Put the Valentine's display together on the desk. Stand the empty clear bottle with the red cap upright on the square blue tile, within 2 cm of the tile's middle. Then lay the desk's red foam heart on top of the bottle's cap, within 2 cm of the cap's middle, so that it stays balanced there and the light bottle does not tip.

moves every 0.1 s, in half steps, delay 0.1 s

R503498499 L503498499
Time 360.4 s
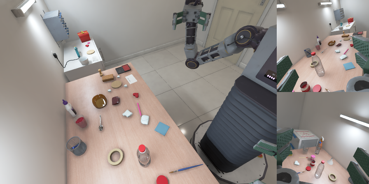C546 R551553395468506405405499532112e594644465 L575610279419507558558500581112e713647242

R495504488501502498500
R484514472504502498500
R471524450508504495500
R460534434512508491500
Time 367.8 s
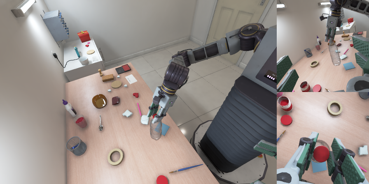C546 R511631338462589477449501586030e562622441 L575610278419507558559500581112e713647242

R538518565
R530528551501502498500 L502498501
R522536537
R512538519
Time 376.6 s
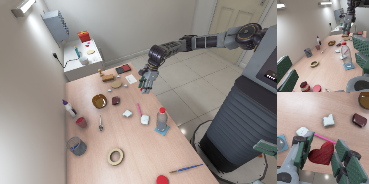C546 R498636387463592484463501593046e577615473 L575610279419507558558500581112e713647242

R548456415500484500500
R549466413500486500500
R549478413500488500500
R545490420500492500500
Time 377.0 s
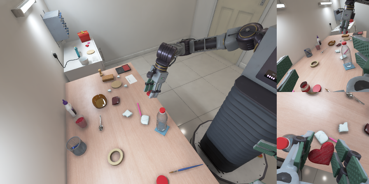C546 R509629369465592481454500589046e570618462 L575610279419507558558500581112e714647242

R542500425
R536506435
R532514447
R526520460
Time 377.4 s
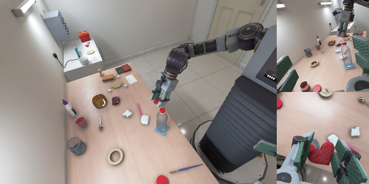C546 R517631355465592481452500588046e566621452 L575610278419507558558500581112e714647242

R518526474
R510528487
R504522498
R502514501
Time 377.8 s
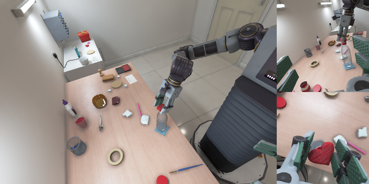C546 R519637351465592480452501588046e567623450 L575610278419507558558500581112e714647242

R502506501
hold
hold
hold
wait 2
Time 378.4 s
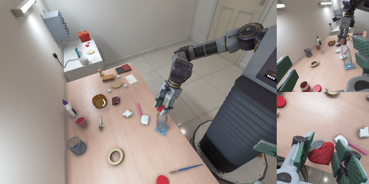C546 R519638351465592480452501588046e567624451 L575610278419507558558500581112e714647242

R501498503
R501498505
hold
hold
hold
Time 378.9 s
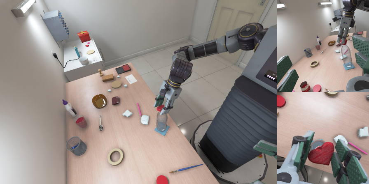C546 R519638351465592480452501588046e567624451 L575610278419507558558500581112e714647242

R502498501500500500523
hold
hold
R502496501
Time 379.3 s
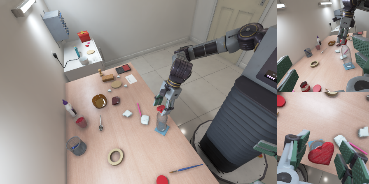C546 R519638351465592480452501588070e567624451 L575610278419507558558500581112e714647242

hold
hold
R503486502499500502507
R509466505
R518440508500500500517
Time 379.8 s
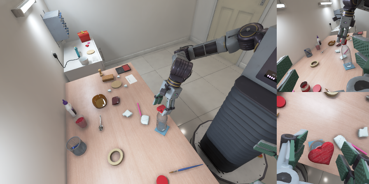C546 R519635352465591480452501588076e567623451 L575610278419507558558500581112e714647242

R529418515e482466499
R541410522e482440519
R550414530e486416543
R552430531e494420545
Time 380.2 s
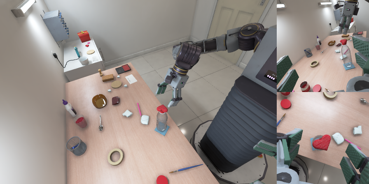C546 R527618356464591480452500588087e564611456 L575610278419507558559500581112e714647242

R546450528498500499500e502438536
R534470518e505464524
R515486509e502484508
hold
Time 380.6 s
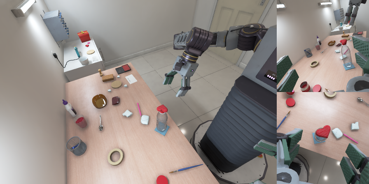C546 R534611360465591480452501588087e564602462 L575610279419507558559500581112e713647242

hold
hold
hold
hold
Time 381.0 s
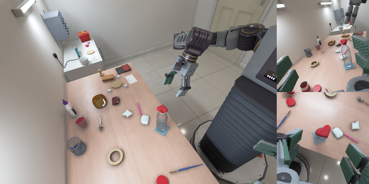C546 R534612360465591480452501588087e564602461 L575610278419507558558500581112e713647242

hold
hold
hold
hold
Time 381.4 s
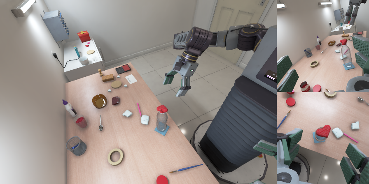C546 R534611360465591480452501588087e564602461 L575610278419507558558500581112e713647242

hold
hold
hold
hold
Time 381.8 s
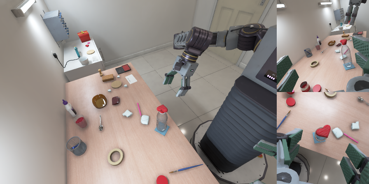C546 R534611360465591480452501588087e564602461 L575610278419507558558500581112e713647242

done
